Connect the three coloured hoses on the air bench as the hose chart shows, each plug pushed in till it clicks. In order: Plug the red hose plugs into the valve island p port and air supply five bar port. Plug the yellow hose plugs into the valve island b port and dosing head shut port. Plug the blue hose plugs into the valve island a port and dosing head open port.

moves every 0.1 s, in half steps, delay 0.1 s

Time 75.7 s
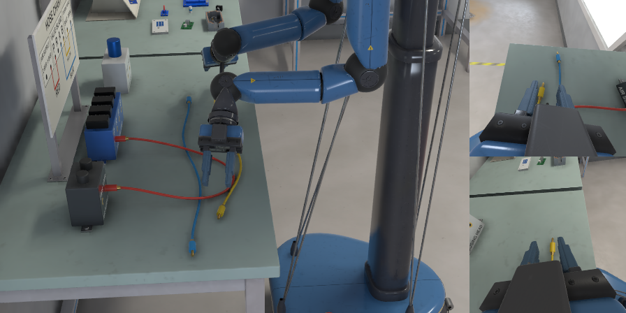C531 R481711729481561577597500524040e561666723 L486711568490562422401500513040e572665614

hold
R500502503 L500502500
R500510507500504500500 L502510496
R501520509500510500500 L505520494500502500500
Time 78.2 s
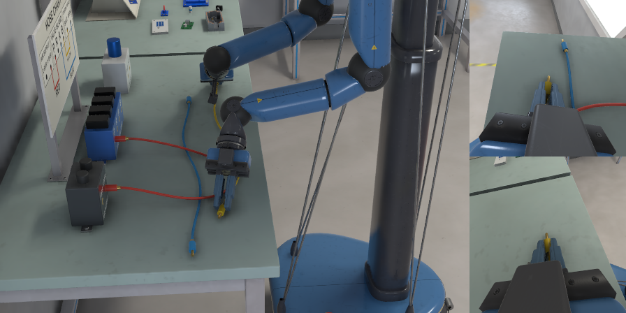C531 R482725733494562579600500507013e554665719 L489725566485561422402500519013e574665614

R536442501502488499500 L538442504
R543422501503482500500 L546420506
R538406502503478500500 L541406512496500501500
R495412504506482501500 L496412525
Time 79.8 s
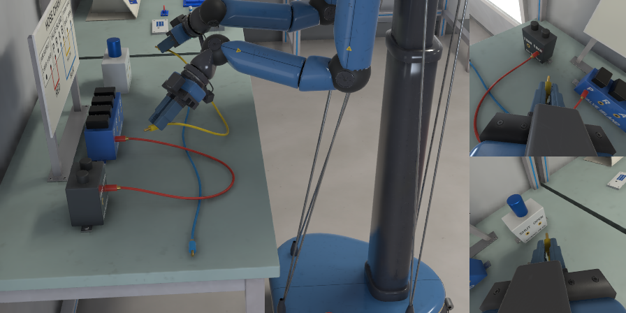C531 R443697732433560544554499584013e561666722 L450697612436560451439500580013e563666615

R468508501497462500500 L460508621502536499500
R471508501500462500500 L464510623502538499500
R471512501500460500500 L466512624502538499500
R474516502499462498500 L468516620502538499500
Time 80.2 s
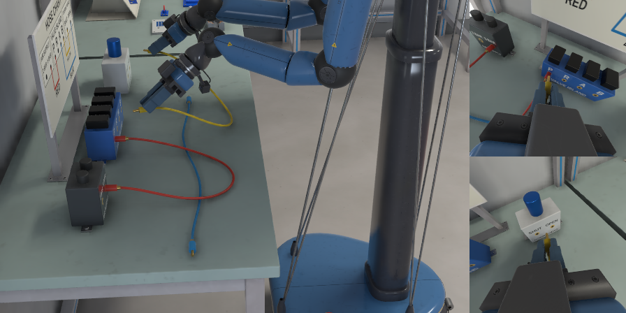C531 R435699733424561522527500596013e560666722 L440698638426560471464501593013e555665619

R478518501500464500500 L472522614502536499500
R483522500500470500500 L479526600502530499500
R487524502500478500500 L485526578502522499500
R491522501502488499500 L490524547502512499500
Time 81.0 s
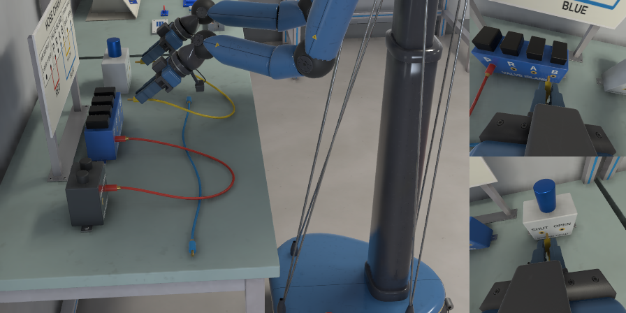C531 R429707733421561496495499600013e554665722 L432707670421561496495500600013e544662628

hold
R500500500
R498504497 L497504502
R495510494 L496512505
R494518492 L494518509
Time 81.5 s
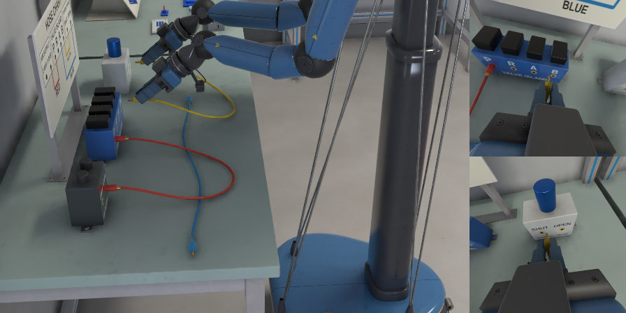C531 R429707733421561496495499600013e554665722 L432708670421562496495500600013e544662628

R495526489 L493524510
R495528486499500498500 L493526510
R495526486 L494526512
R493520490 L493520510
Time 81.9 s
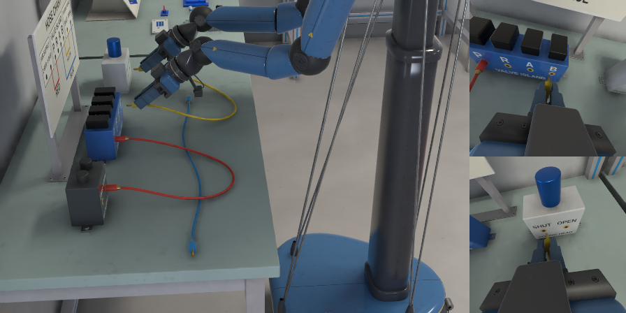C531 R427713731421562496495500600013e552665723 L430713672421561496495500600013e541661630

R492512493498502501500 L492514506500502500500
R489504495 L490506503
R486502498500500500500 L487500499
R484500499 L484498499
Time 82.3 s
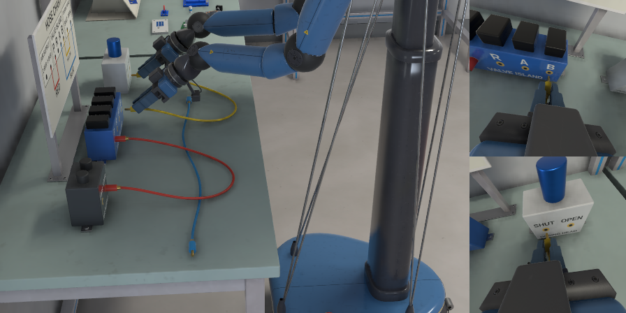C531 R425716729421561496496501600013e550665723 L428716674421561497496500600013e538660632

R484500499 L482500499
R483498500 L483500497
R483500500 L484498499
R480498500 L480498500
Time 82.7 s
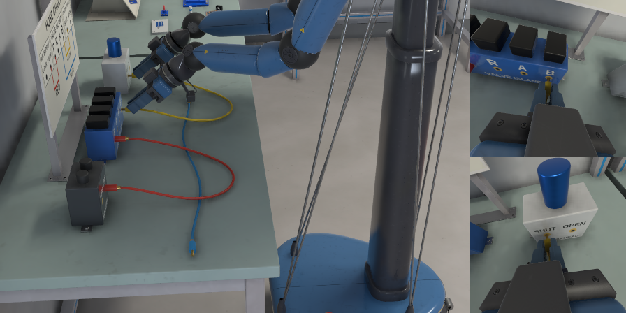C531 R422716729421562496496500600013e546665723 L425716673421562496496500600013e536659633

R474498499 L474498499
R473500500 L473498500
R472500498 L470498500
R467498499 L467498499
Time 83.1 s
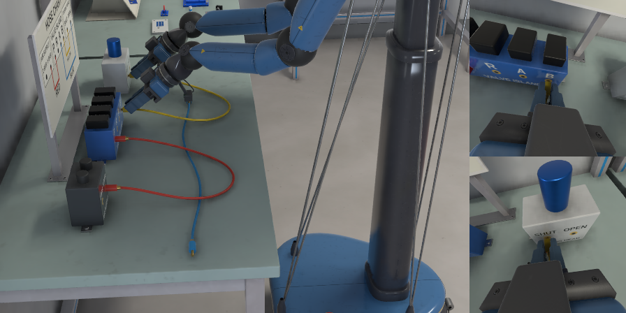C531 R420716729422563496496501600013e543664723 L423716673422562496496500600013e533658634

R464498499 L466500500
R470500500 L473500500
hold
hold
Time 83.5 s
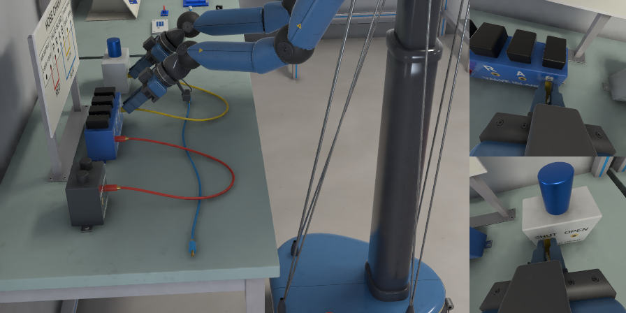C531 R419716729423563496496500600013e541664723 L422716673422563496495500600013e531657635

R486498501 L484500499
R496498501 L496500501
R500498500 L503500500
R504498499 L506500501
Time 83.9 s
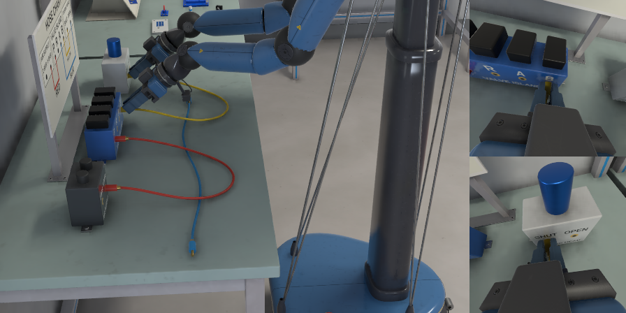C531 R419716729422562496496501600013e543664723 L422716673422562496495500600013e533658634

hold
L504500499
hold
R504498499
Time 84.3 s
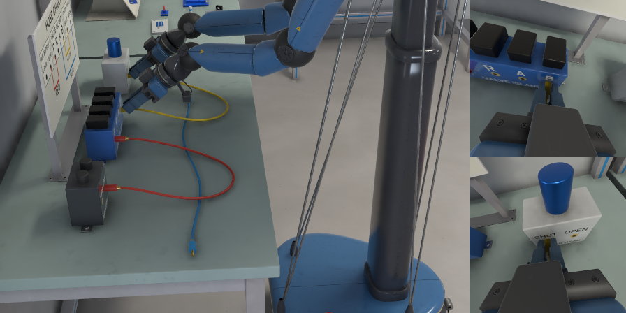C531 R419716729421562496496500600013e544664723 L422716673421561496495500600013e533658634

R504498499500500500527 L506500501500500500527
R503498500 L504500499
R500498500 L502500499
L500500500
L500498500
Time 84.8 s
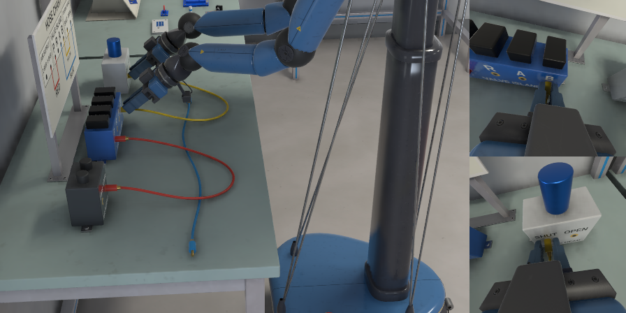C531 R419716729421562496496500600030e544664723 L422716673421561497496500600017e533658634

R504492499 L506490498
R513484498 L517482493
R528474494 L530474476
R539466489501502502500 L540466453500496500500
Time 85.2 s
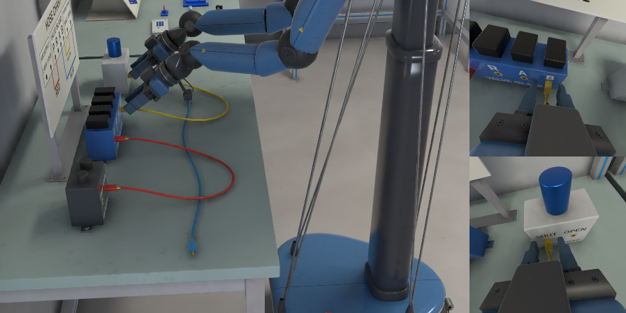C531 R420714728421562496496500600040e545665723 L424714673421561497496500600040e536659632

R544464483500508503500 L547466426498490501500
R543470478500516503500 L550470402500482503500
R541480478500524500500 L546478387500474503500
R537486476500530500500 L543484382498468501500
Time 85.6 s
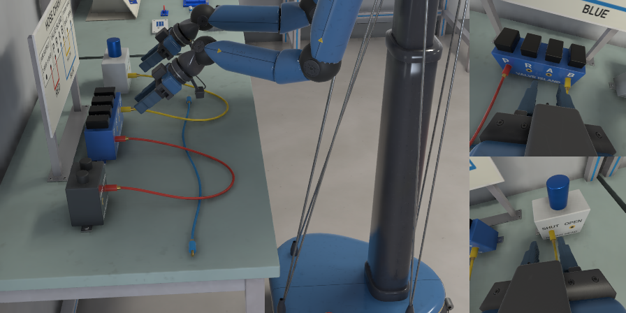C531 R430707725421561502502500600040e556666722 L434707657421561491488500599040e549664623

R533488478500534500500 L540488379500462500500
R532492479500538500500 L539492377500460500500
R533494478500538500500 L539494377498460501500
R533496478500536500500 L541496376498460501500
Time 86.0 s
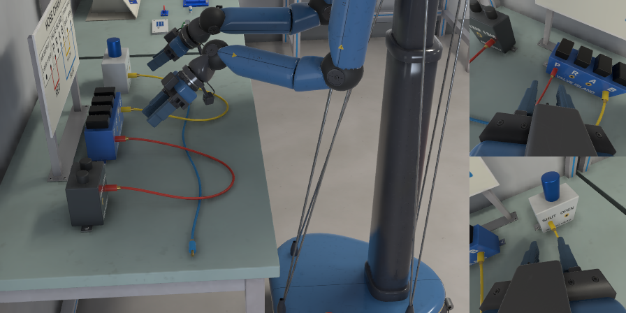C531 R438705720424561522527500596040e561666722 L443704631426561471463500593040e560665616

R531498478500536500500 L540498375500460500500
R530500476499536498500 L538500376500462497500
R530502476499534498500 L538502376500462497500
R531504475498534497500 L538504376500462497500
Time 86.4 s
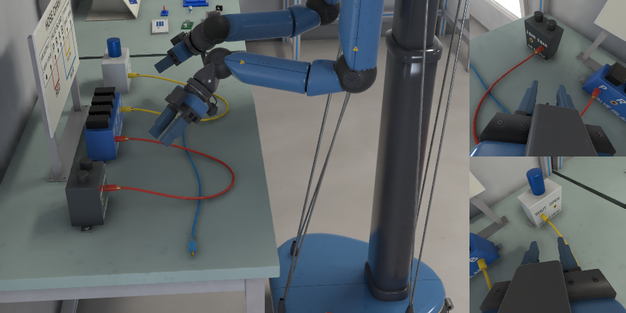C531 R444704715431561540550500587040e558666721 L451704607436561453441500581040e566666614

R531504475498536497500 L538504378502460499500
R531506475498538497500 L538504378502458499500
R530508473496538495500 L536508377503458498500
R530510473495540496500 L539510377503456498500
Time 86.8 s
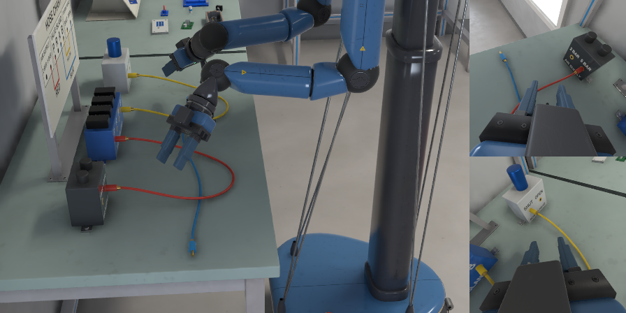C531 R451705710445562556571500570040e551665717 L460705581453563438420500561040e567666614

R530514473495544496500 L539512380505454496500
R528514474494544495500 L536512387505452496500
R523514478495538496500 L530514402503458498500
R520516480495530496500 L524514421503468498500
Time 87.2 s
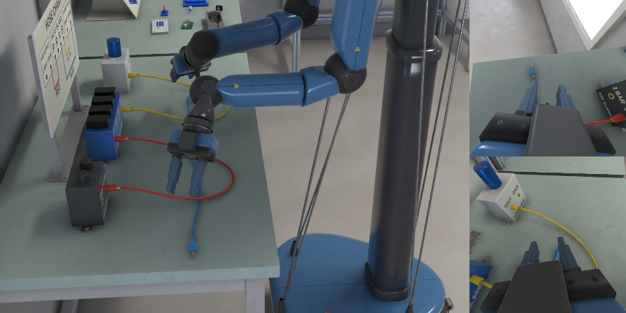C531 R459707703469566569591500540040e542663709 L469707551480567428404500527040e558665612

R513516488496518498500 L517514448503478500500
R507512492497510500500 L510512473501488502500
L506506488500494500500
R503502500
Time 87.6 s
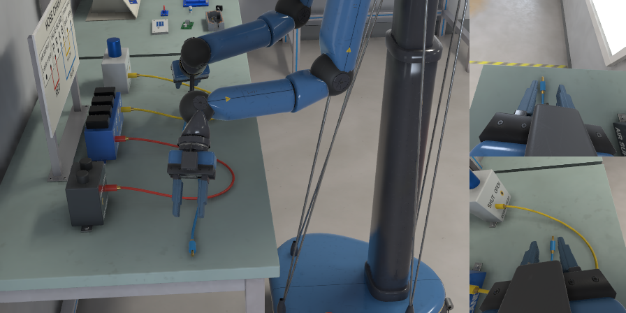C531 R462711700482568571597500525040e537661705 L473711539493569428400500510040e552665609

hold
hold
R500506503500502500500 L499506496500498500500
R499514506500506500500 L500514490500496500500
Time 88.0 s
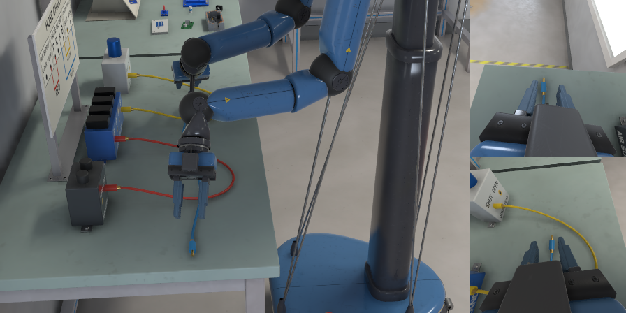C531 R462711700482568571597500525040e537661705 L473711538494569427400500509040e552665609

R499522508500514500500 L502522489500490500500
R500530510500520500500 L503532488500484500500
R501540509500522500500 L503540490499482498500
R502544506500520500500 L502546493500484500500
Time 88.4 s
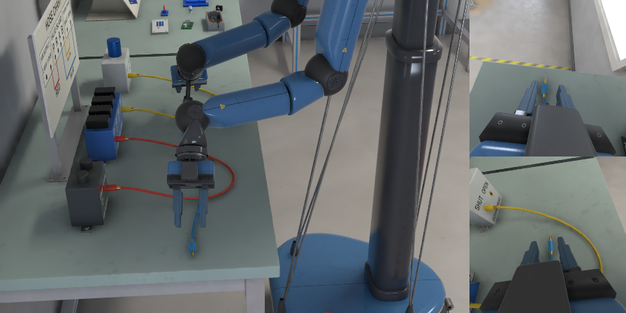C531 R462716702489568572599500515040e533660704 L474716536499569427400500501040e548664607

R501536504500512500500 L501538494500490500500
R501526502 L502528496
R503516500 L502516499
R503508500 L501508502
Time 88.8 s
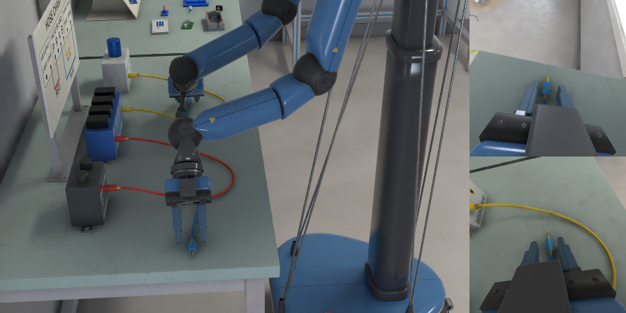C531 R462724703496568573600500505040e528657701 L474724535506568427400501493040e542662605

hold
hold
R499500498500500500460 L500500500500500500460
hold
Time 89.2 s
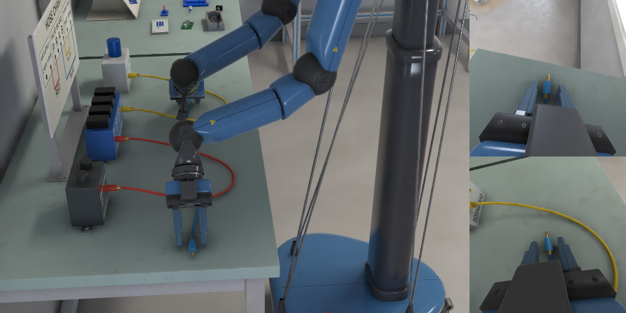C531 R462725703496568573600500505040e527657701 L474726535505568427400500493040e542662605

hold
hold
hold
hold
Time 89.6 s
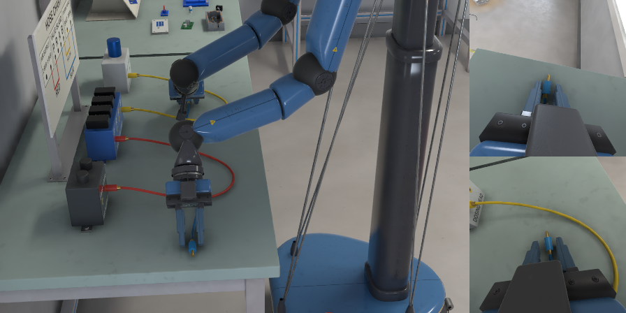C531 R462726703496568573600500505035e527657701 L474726535505568427400500493027e542662605

hold
hold
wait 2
R507492500 L510492503
R514482499 L520482507
